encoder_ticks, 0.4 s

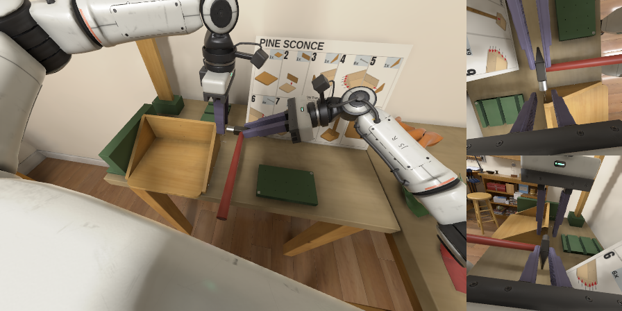R joints 60 20 -56 81 -72 65 -56, 482 101 93, -15 88 -44, 99 17 0, 21. L joints 105 38 -95 97 101 -94 -22, 470 180 99, 0 3 -100, -99 -17 0, 34. Torso joints 292. Base. Head 20 52. Camera 141 25 414, 58 21 -79, 34 -94 0
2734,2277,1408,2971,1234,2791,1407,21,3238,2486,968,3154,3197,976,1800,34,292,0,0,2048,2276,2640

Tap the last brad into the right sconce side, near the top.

2732,2271,1408,2969,1238,2789,1409,0,3228,2442,972,3135,3193,981,1822,34,292,0,0,2048,2275,2640
